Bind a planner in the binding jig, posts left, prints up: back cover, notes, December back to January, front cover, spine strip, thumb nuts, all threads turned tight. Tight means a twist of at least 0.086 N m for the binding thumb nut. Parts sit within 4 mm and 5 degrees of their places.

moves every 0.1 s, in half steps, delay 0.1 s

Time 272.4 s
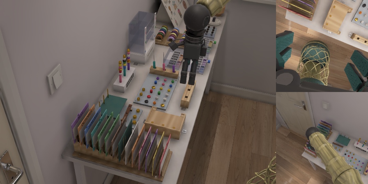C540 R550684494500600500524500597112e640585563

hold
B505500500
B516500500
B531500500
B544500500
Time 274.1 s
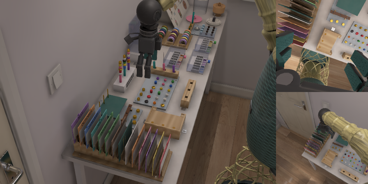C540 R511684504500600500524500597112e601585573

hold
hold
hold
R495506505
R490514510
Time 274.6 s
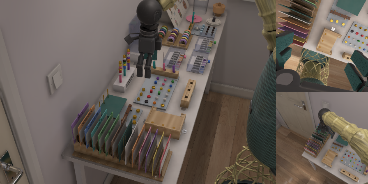C540 R511684504500600500524500597112e601586573

R478528523500502500500
R467540534500504500460
R455556545500504500460
R449568554500504500460e456536524
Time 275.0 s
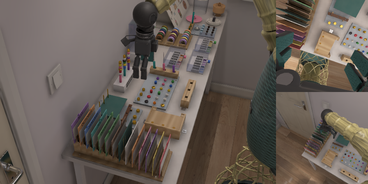C540 R506691510500600500526500597106e595589575

R444574562500504500460e453542527
R442574564500504500460e454544522
R442574562500504502474e453546521
R442576560500504502500
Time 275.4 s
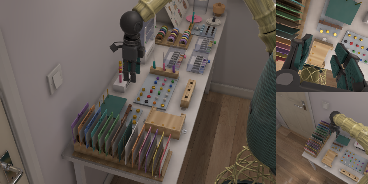C540 R494707523501600500528500596032e585599581

R444578560500504502500
R445578559
R449578554500504502500e455554518
R453576549e457556518
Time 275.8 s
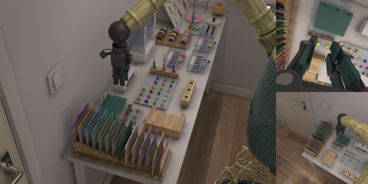C540 R481724536500600500531500595030e575611585

R460568542500502500500e463548510
R468554532500502500500e471538506
R480536519500502502500e480526504
R488522513e490514502
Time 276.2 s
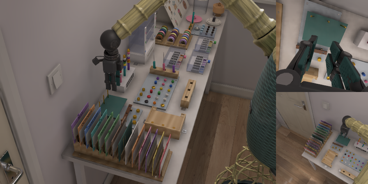C540 R473737544501600499533500594030e568619587

R495510507e496506501
Re498500500
hold
hold
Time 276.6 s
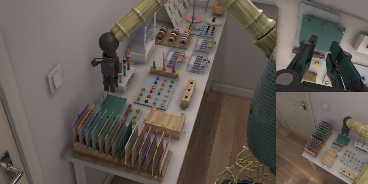C540 R472739546500600500533500594030e567620587

R496508499500500500494
R488516501
R479532505
R473546506502500500500
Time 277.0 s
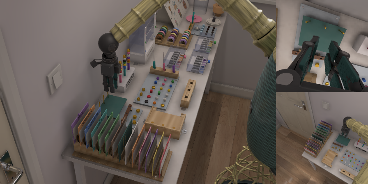C540 R470742546500600500533501594024e565623586

R477554505e470540494
R480552502
R490548502
R496540501
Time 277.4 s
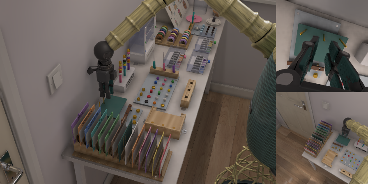C540 R466753547501600500533500594024e559631585

R500528498
R502518500
R502508500
R500502500
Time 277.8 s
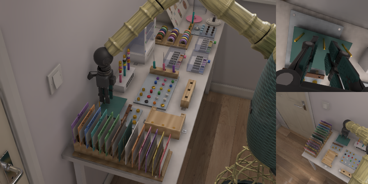C540 R466759547500600500533500594024e557633584

hold
R500500500500500500476
hold
hold
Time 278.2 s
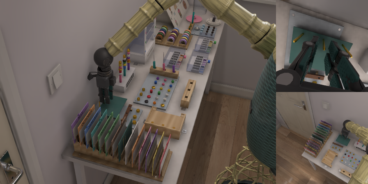C540 R466759547500600500533500594008e557633584

hold
hold
hold
R500486498
R502472498
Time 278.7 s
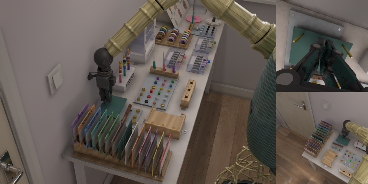C540 R466759547500600500533500594004e558633584

R509456494500494500500e518478508
R518448490500486500500e524472515
R542456478500470500500e531466518
R568472463500454500500e533466521
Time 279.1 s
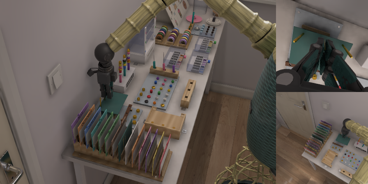C540 R468749546500600500526500597004e563626587

R582486453500442500500
R585488450500438498500
R590492452500438498500e530480524
R589492450500438498500e526486525
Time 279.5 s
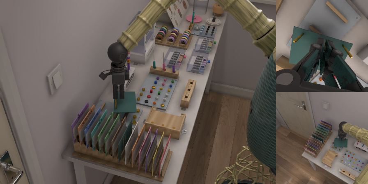C540 R486746536499600501483499599004e570620591

R590492452500436498500
R588492452500436498500
R587492450500438498500e520490518
R587492450500438498500e516496517
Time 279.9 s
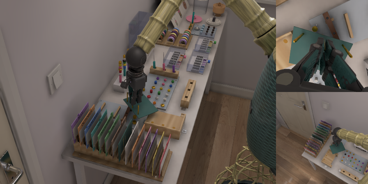C540 R505745525499600501440499580004e575616594

R588502452500442498500e508498510
R586510452500448498500e503498503
R576518457500456498500
R566522463498464498500
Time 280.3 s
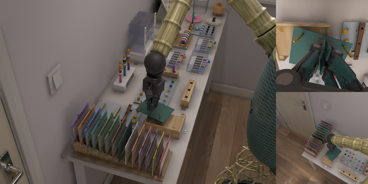C540 R523746515499600501413499549004e576615595

R546518476498476498500
R528512486500486498500
R513506493
hold
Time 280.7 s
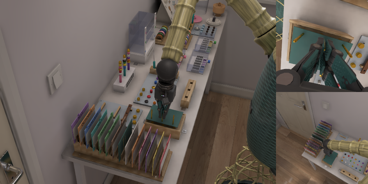C540 R532749510500600500406500534004e575616593

hold
hold
R500500498
R501502496
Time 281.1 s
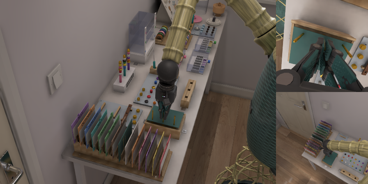C540 R532750510500600500406500534004e575616593

R501502496500498502500
R502502498
R502504500
R500508500
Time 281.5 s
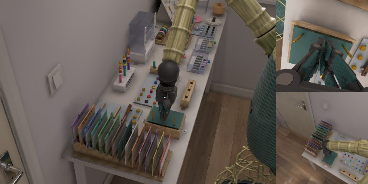C540 R533750510499600500406499533004e574615592

R500506498
R499502496e496506499
R499500494e494506499
R499502496
